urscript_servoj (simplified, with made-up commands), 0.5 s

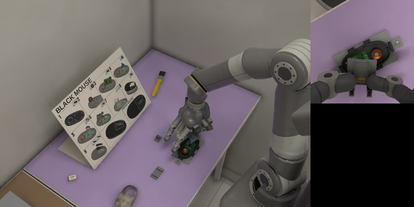R joints 19 6 14 133 -15 48 -85, 423 -29 96, 0 0 -100, 35 94 0, 14, tips 0 -21 158, 30 95 176, 0 17 160, -30 95 176. Torso joints 675. Base. Camera -78 694 1220, 47 -48 -74, -72 -70 0
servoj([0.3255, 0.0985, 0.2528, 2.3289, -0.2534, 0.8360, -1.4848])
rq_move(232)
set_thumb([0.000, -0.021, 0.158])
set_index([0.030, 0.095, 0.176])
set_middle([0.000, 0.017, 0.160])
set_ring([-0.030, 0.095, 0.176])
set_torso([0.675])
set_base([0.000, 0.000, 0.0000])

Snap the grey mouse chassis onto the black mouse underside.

servoj([0.2453, 0.1371, 0.1987, 2.3344, -0.2447, 0.7841, -0.7699])
rq_move(255)
set_thumb([0.000, -0.016, 0.156])
set_index([0.030, 0.094, 0.176])
set_middle([0.000, 0.009, 0.157])
set_ring([-0.030, 0.095, 0.177])
set_base([0.000, 0.000, -0.0001])
